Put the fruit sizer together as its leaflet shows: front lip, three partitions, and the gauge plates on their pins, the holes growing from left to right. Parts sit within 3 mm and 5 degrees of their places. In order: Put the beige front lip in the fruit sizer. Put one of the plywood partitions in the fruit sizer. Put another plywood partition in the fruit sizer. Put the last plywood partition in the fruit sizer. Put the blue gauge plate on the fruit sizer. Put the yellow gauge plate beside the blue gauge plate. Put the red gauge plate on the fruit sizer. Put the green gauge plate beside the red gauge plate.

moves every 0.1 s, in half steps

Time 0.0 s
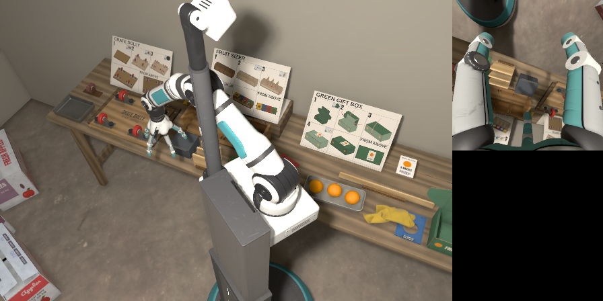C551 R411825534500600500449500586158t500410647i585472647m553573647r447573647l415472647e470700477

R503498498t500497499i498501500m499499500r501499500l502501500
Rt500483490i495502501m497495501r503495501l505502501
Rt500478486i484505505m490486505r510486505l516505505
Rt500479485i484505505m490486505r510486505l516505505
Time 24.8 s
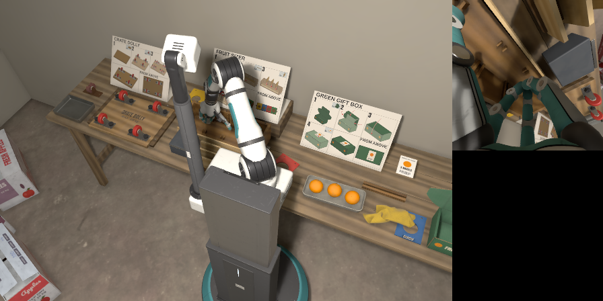C551 R453870602483598505412482543077t500382627i501496642m507508647r494509647l490496647e487733533

hold
Ri508501502m504506501r496506501l493498501
Ri508501502
Ri508501501m504506500r496506500l493498500
Ri507499501m504506500r495506500l493498500
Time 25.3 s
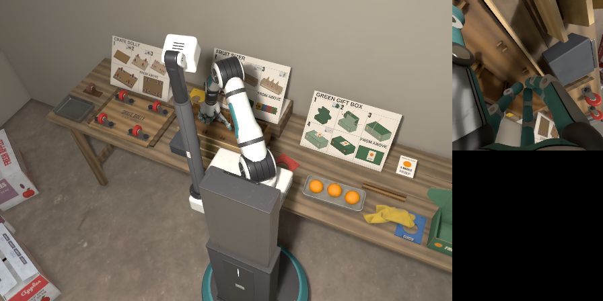C551 R453870602483598505412482543085t500382627i507498644m510513647r491514648l484495648e487733533

Ri507498501m504506500r495506500l493498500
Ri508497502m504506500r496506500l496499499
Ri509497502m504506499r496506499
Ri509497502m504506499r496506499
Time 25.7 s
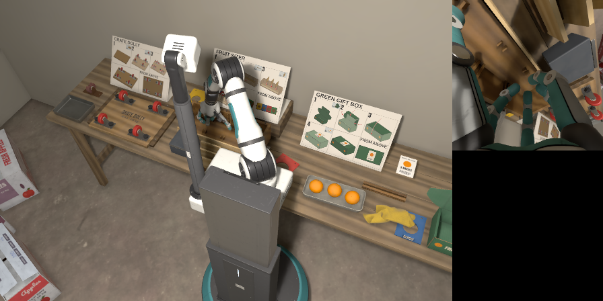C551 R453870602483598505412482543095t500382627i515495645m514519647r486520647l479493647e487733534

Rm504506500r495506500
Rm505507500r495507500
hold
hold
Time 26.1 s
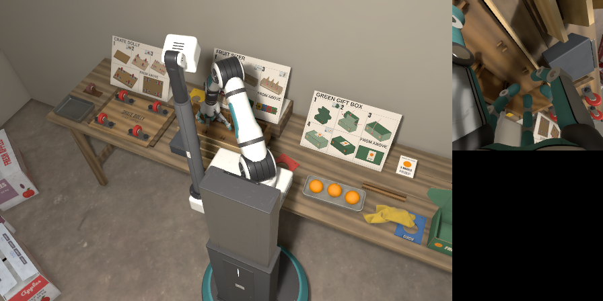C551 R453870602483598505412482543107t500382627i521493646m519526646r481527646l479493647e487733534

R507518489500502493500
R513542478500502484500
R516566469497502476500
R519578465497502472500
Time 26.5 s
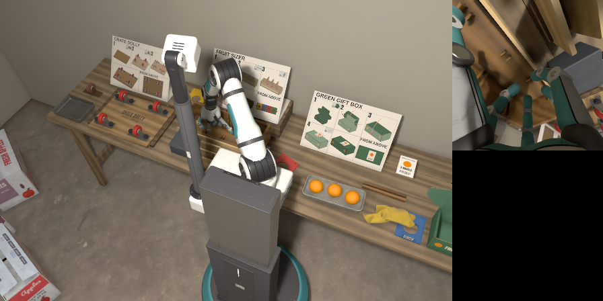C551 R456879599494600504411492544109t500382627i522493646m520528646r480528646l479493647e484737536

R515574475499502479500
R508560486501500490500
R505550492
R504546495
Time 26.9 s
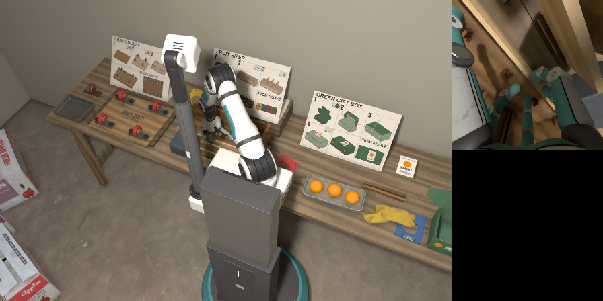C551 R458892596504600504411502545109t500382627i522493646m520528646r480528646l479493647e479746540

R501540497
R501534497
R501520497500500500500
hold
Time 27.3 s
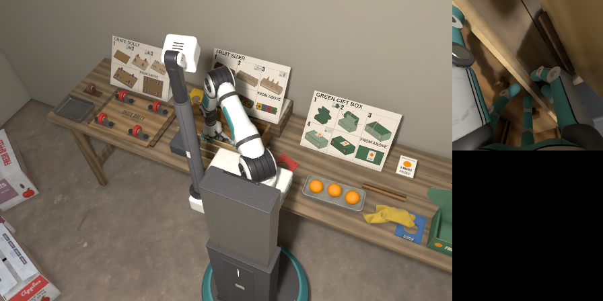C551 R458901595504600503411502545109t500382627i522493646m520528646r480528646l479493647e478752543

hold
hold
Ri493502500m496494501r504494501l507502500
hold
Ri493502500m496494501r504494501l507502500
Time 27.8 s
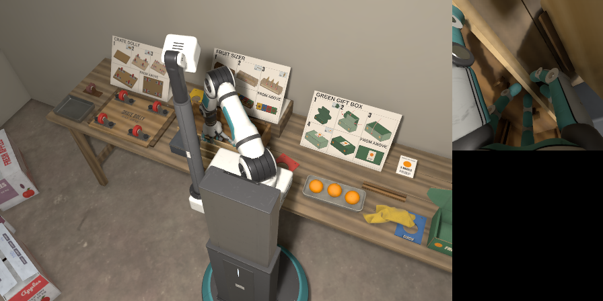C551 R458901595504600504411502545104t500382627i518494647m518525647r482525647l483494647e478752543

Ri493502500m496494501r504494501l507502500
Ri493502500m496494501r504494501l507502499
Ri492503499m496494501r504494501l509503498
Ri492503497m496494500r504494500l508503497
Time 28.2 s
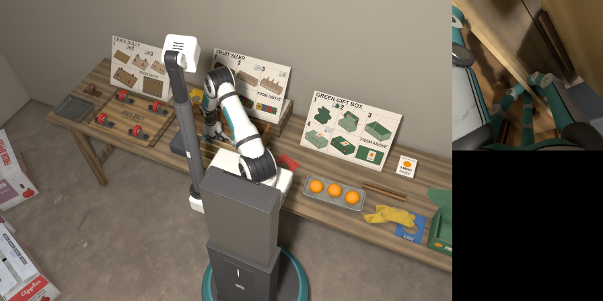C551 R458901595504600504411502545094t500382627i511496647m514518649r486519649l489497647e478752543

Ri488504494m495494500r504494500l511504495
Rm495493499r505493499l512503494
Ri489502494m494493498r506492497
Rm493492496r507491496l511501494
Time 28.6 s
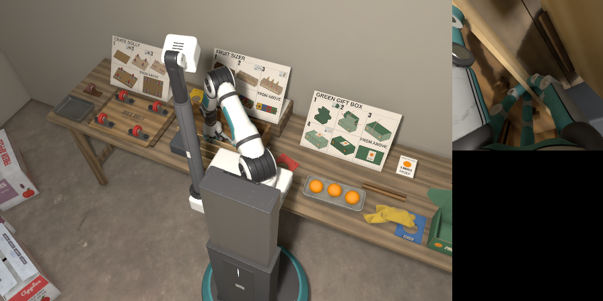C551 R458901595504600504411502545086t500382627i510498647m511513649r489514649l491498647e478752543

Rm492492496r508492496
R501496497m492494496
R501482497
R501466497
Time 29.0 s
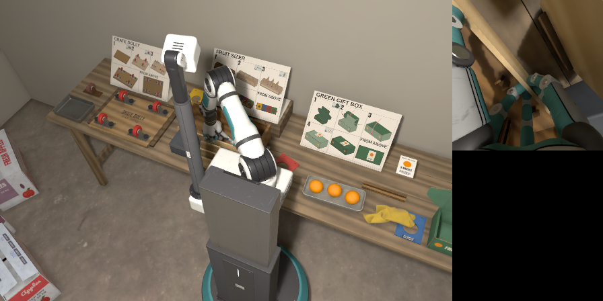C551 R458899595504600504411502545082t500382627i510497647m510511649r490510649l491497647e478751543

R501446490502500503500
R499432482502500508500
R499418479506500513500
R505412485506500517500
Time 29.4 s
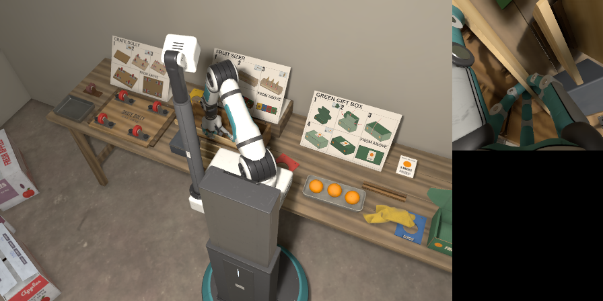C551 R458884592497600507411494545082t500382627i510497647m510511649r490510649l491497647e482739536

R524422502505500520500
R541442517506498522500
R545466517506498517500
R538484509505500511500
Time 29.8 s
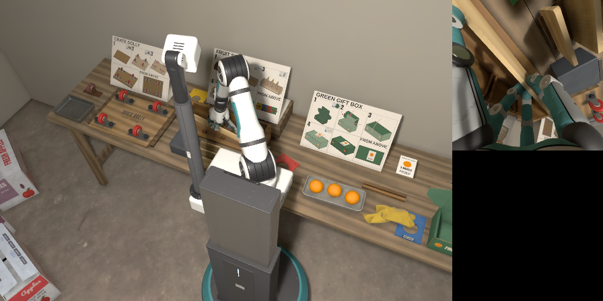C551 R464873595484598511412481544082t500382627i510497647m510511649r490510649l491497647e492729531

R521494504
hold
R501498497
hold
hold
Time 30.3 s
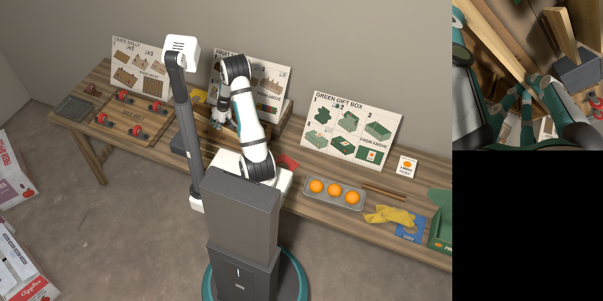C551 R467873596482598511413479544082t500382627i510497647m510511649r490510649l491497647e494729531

R507506496501498497500
R511514495500498493500
R514518496499500491500
R514516496501500490500
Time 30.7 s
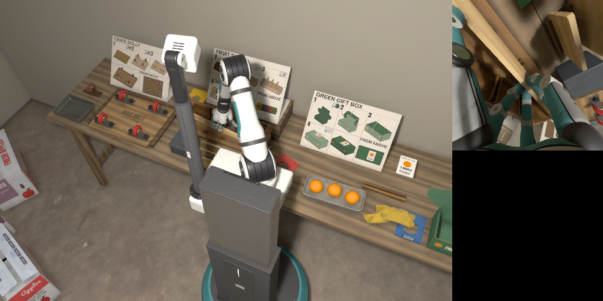C551 R469876596486598511411482543082t500382627i510497647m510511649r490510649l491497647e493730532

R516512492500500493500
R514506489500500496500
R509500492499500498500
hold
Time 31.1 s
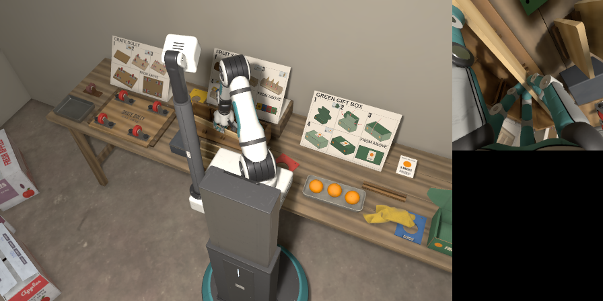C551 R471878595489599511411486543083t500382627i510497647m510511649r490510649l491497647e493731533

hold
R506498494
R508498493
R508498493
hold
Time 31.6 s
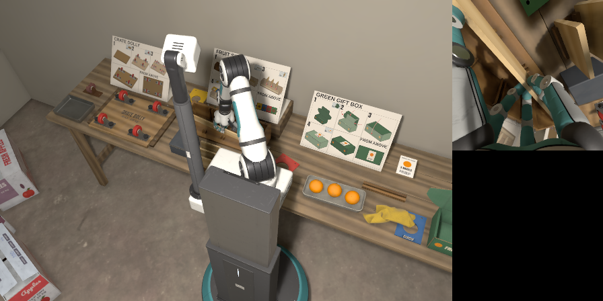C551 R472878595489599511411486543083t500382627i510498647m510512649r490511649l491498647e493731533

hold
R501500497
R497502499
hold
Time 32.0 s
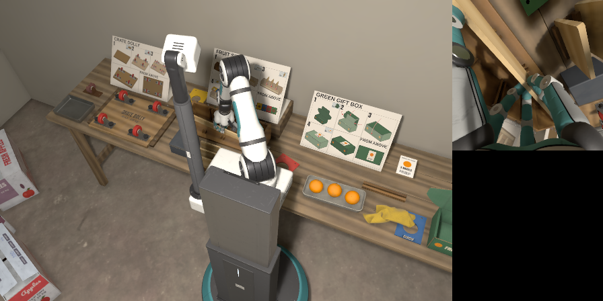C551 R471878595490599511411486543082t500382627i510498647m510511649r490510649l491497647e493731533

hold
hold
R501502497500498500500
R501506497501498502500
R501508497
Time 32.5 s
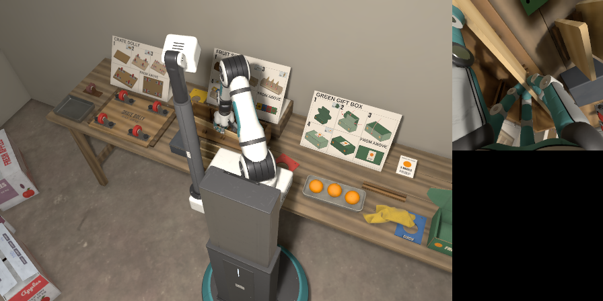C551 R471880595489599511411485542082t500382627i510498647m510511649r490510649l491497647e493732534

R501510497501500502500
R502512496500498504500
R502514496501500506500
R502508496
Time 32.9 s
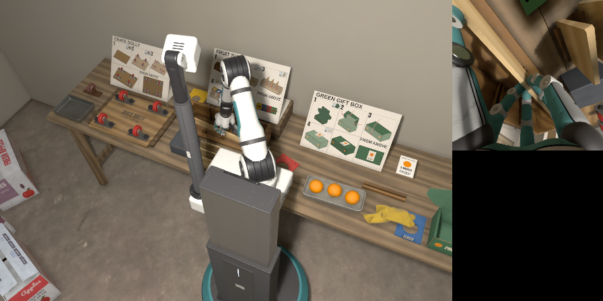C551 R471883595486598511411483542082t500381627i510497647m510511649r490510649l491497647e493734536

hold
hold
R503510498502500503500
R503522498
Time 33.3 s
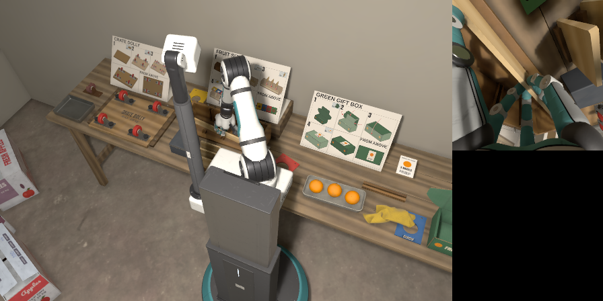C551 R472885595485598512411481542082t500381627i510497647m510511649r490510649l491497647e493735536

R503526498
R501524497498500497500
R498522497496500493500
R498518497498500492500
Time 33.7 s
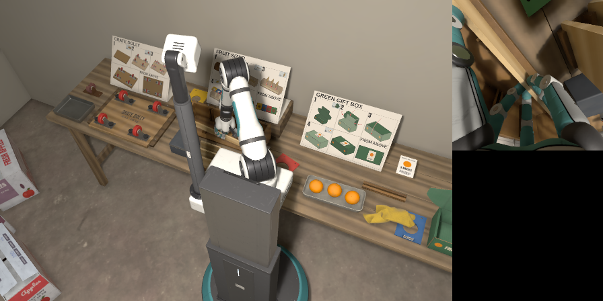C551 R471890595488599510411485542082t500381627i510497647m510511649r490510649l491497647e492739540

R499512498498500492500
R499510498496500493500
R501510497496500493500
R501510497498500492500
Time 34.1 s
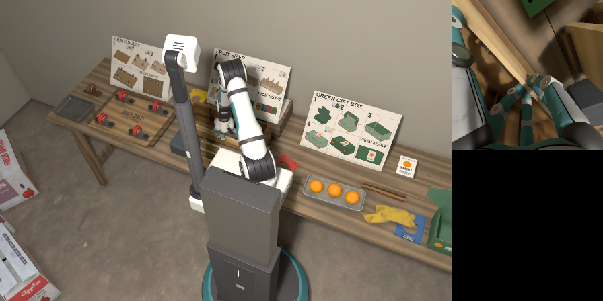C551 R471893595493599507410490542082t500381627i510497647m510511649r490510649l491497647e490742541

R501510497498500492500
R501508497499500494500
R501504497
hold
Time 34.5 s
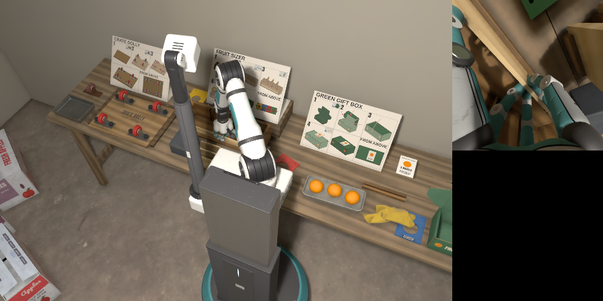C551 R471895595497600506410495543082t500381627i510498647m510511649r490510649l491497647e488744542

hold
hold
R501504497499500498500
R501510497497500495500
R501512497497500495500
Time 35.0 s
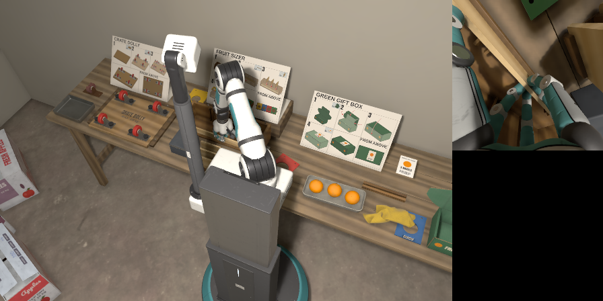C551 R471896595499600505410497543082t500381627i510498647m510511649r490510649l491497647e487746543

R501508497498500497500
R502504499
hold
hold
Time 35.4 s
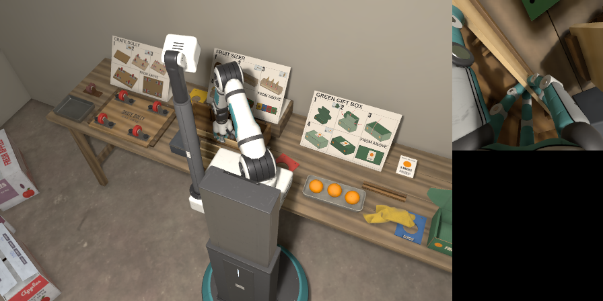C551 R471898595500600504409499542082t500381627i510497647m510511649r490510649l491497647e487747543

Ri507498501m504506501r496506501l493498501
hold
Rm504506500r496506500
Ri507497500m504506500r496506500l493498500
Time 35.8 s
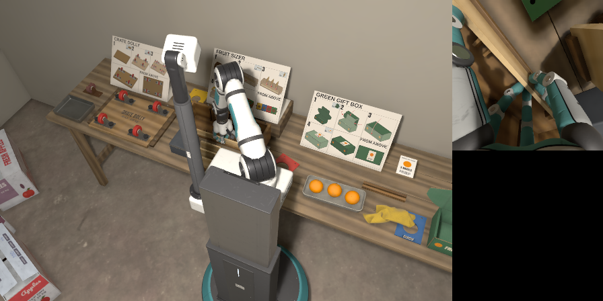C551 R471898595500600504410499543088t500381627i516496648m514516649r489512648l485495648e487747544

Rm504506500r496506500l495498500
R501498497m505506501r495505500
Rr495506500
Rr493508502
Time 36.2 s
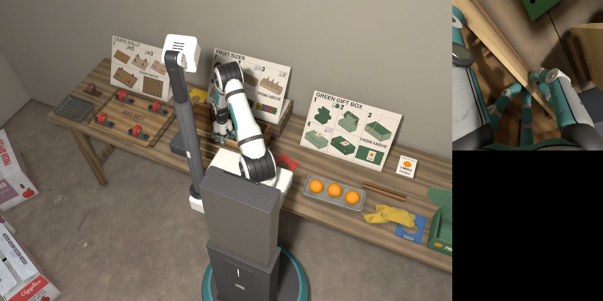C551 R471898595500600504410499543098t500381627i520494647m518522650r484518648l481494648e487747544

R501498497m501502499r495509501
Rm501504498r498506500l499500499
Ri501499499m501505498r500503498
Rm500503498l498499499
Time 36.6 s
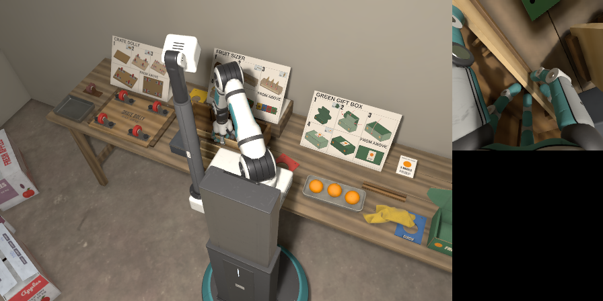C551 R471898595500600504410499543106t500381627i520494647m519526648r481525648l480494647e487747544

R501494497r500501499
R501482497
R501466497
R499454494
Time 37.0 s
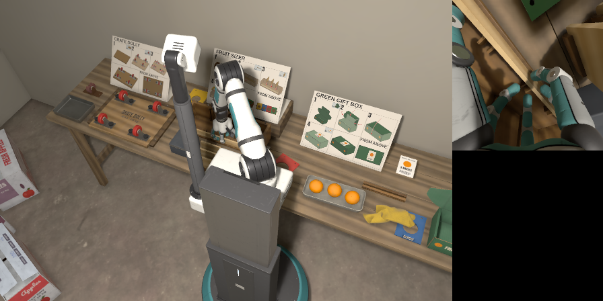C551 R471893595500600504410498543106t500381627i521493647m519526647r481526647l479493647e487744542

R495446489
R487434475
R477424458501500497500
R467424445502500496500
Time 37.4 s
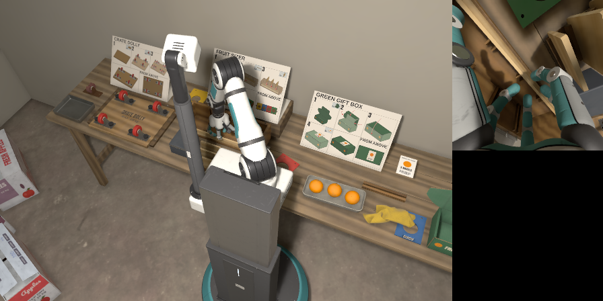C551 R467879589501600505410499543106t500381627i521493647m519526647r481526647l479493647e487733533

R462434437503500498500
R459448429503500498500
R457462421
R454478416502502499500
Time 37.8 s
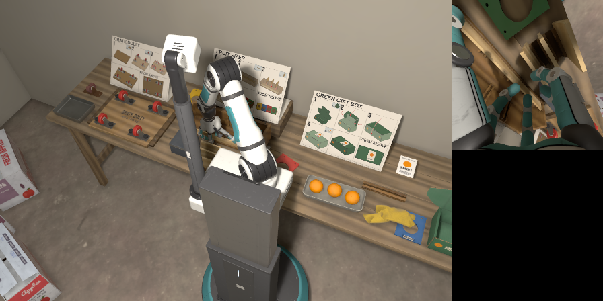C551 R458869573503600508410499543106t500381627i521493647m519526647r481526647l479493647e484722520

R451492415503502498500
R453504414
R457508421
R467510438500500500500
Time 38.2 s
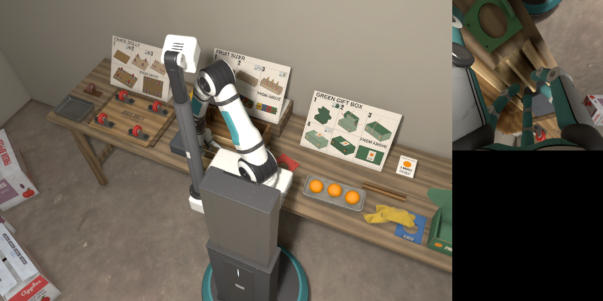C551 R449870558504599509410500544106t500381627i521493647m519526647r481526647l479493647e478719511

R478508460
R489504478
hold
hold
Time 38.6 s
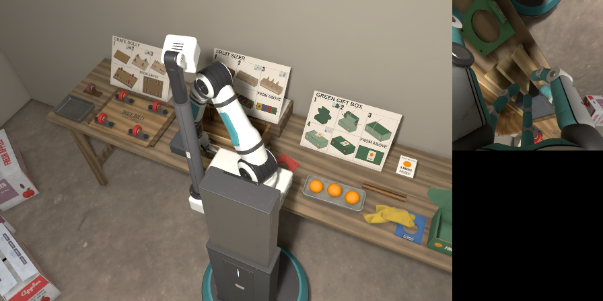C551 R446871552504599510410500544106t500381627i521493647m519526647r481526647l479493647e476719509

R503498501500500500500
hold
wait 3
R502500499
hold
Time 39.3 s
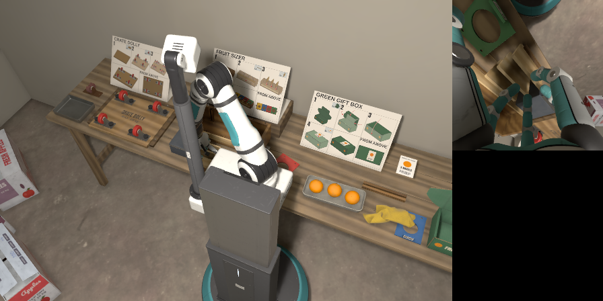C551 R446871552504599510410500544106t500381627i521493647m519526647r481526647l479493647e476719509

hold
hold
R503514501
R504532502500502500500
R505542504
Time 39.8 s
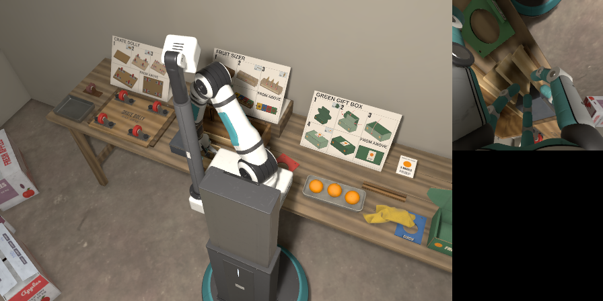C551 R446874553505599509410500544106t500381627i521493647m519526647r481526647l479493647e474721511

R504544502
R503538501
R502528499
hold
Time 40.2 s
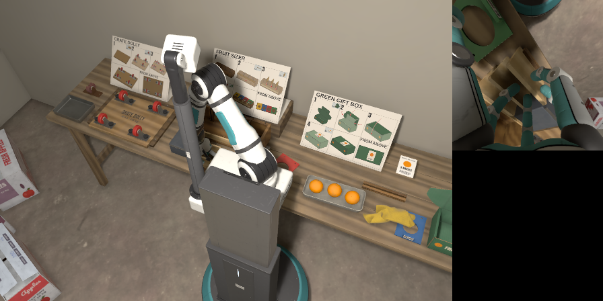C551 R446883553505599509410500544106t500381627i521493647m519526647r481526647l479493647e470727517

R501502497
R501498497498500501500
hold
R502498499500500500500
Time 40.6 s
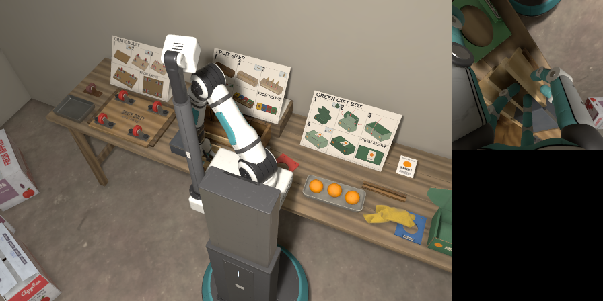C551 R446883553504600509410500544106t500381627i521493647m519526647r481526647l479493647e470727517

hold
hold
Ri493502500m496494501r505493500l507502500
Rr504494501
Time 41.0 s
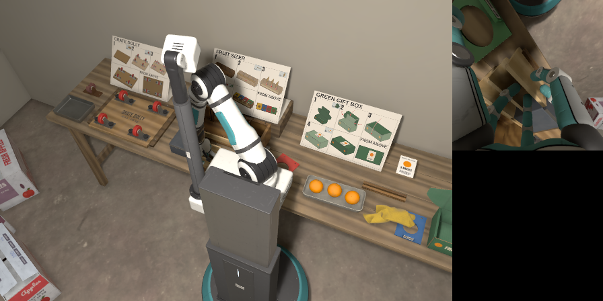C551 R446883553504600509410500544103t500381627i519494647m518524648r482524647l481493647e470727517

Ri493502500m496494501r504494501l507502500
Ri493502500m496494501r504494501l507503500
Ri493503499m496494500r504494500l507503499
Ri492503498m496494500r505494500l508503498
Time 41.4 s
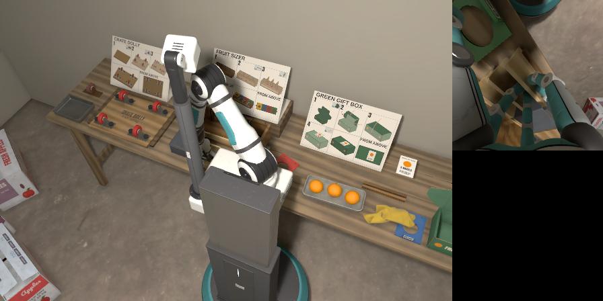C551 R446883553504600509410500544093t500381627i512496647m514518649r486518649l488496647e470727517

Ri492503497m495493499r505494500l508503497
Ri489503495m494493498r505494499l511503495
Ri489503495m494492498r506492498
Rm492492496r507491496l511502494
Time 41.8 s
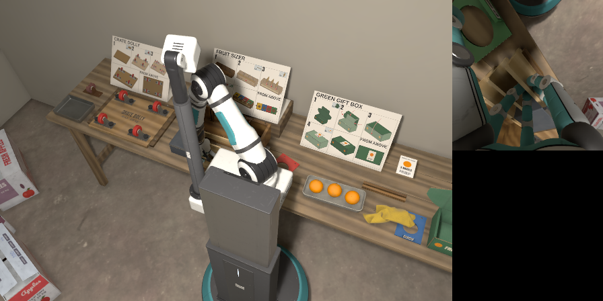C551 R446883553504600509410500544085t500381627i510498647m510512649r489513649l490498647e470727517

Rm492493496r508492496
Rr508494496
R502496499m492495497r507496497
R502482499
R501466497
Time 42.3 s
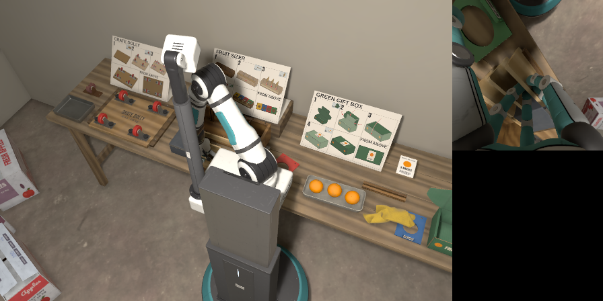C551 R446882553504600509410500544083t500381627i510497648m510511649r490511649l490497647e471726516

R496452493500506500500
R488442488500512500500
R479434489500522500500
R474430492498530501500
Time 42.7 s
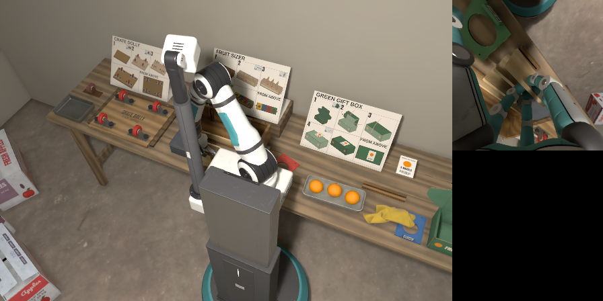C551 R444870552505600508415500553083t500381627i510497648m510511650r490511649l490497647e475719508

R474434504498534501500
R479442512498536501500
R485448521498536501500
R488452531498536501500
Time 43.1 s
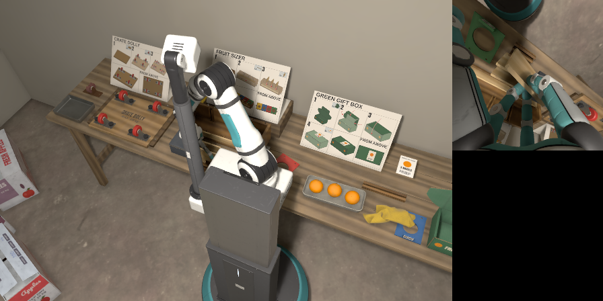C551 R439857554506600506432500573083t500381627i510497648m510511650r490511649l490497647e479715503

R492458537498536501500
R495462543499534503500
R498466546501534502500
R501470551500536500500
